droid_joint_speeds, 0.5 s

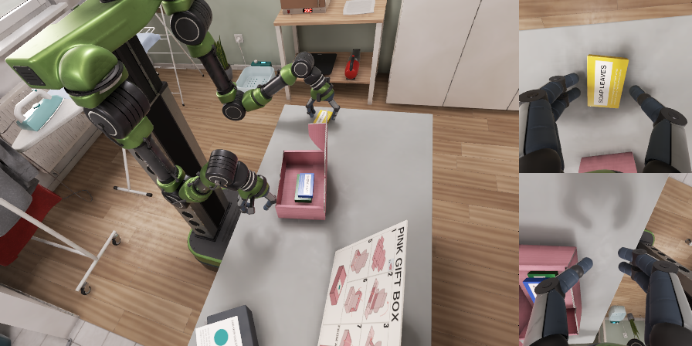R joints 8 -3 142 17 -108 164, 396 -232 968, -11 1 -99, -94 -33 10, 36, tips 0 -27 146, 12 26 146, -12 26 146. L joints 11 3 123 13 -87 164, 501 276 910, 0 0 -100, 99 -16 0, 71, tips 0 44 146, 12 -45 147, -12 -44 147. Torso joints 598. Base. Camera 710 -647 1769, -34 53 -78, 93 31 -19

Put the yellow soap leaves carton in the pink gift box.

[0.00, 0.00, 0.00, 0.00, 0.00, 0.00, 0.71, 0.000, 0.000, 0.000, 0.000, 0.000, 0.000, 0.000, 0.000, 0.000, 0.01, -0.02, -0.03, 0.02, 0.05, -0.01, 0.52, 0.000, -0.010, 0.000, 0.000, 0.007, 0.000, 0.000, 0.008, 0.000, 0.000, 0.000, 0.000, 0.000]
